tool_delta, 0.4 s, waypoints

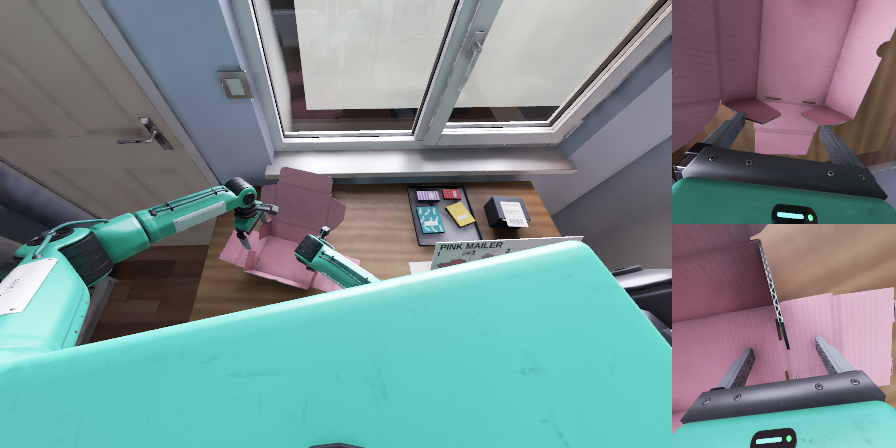R -68 850 318, 5 98 17, 96 0 -27, 90. L -290 764 401, -4 99 -13, -29 -14 -95, 110. Base. Head -12 60. Camera 866, 0 87 50, 100 0 0

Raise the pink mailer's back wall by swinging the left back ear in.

R497501518500500500499 L500542517497500500500 B500500500 E501498
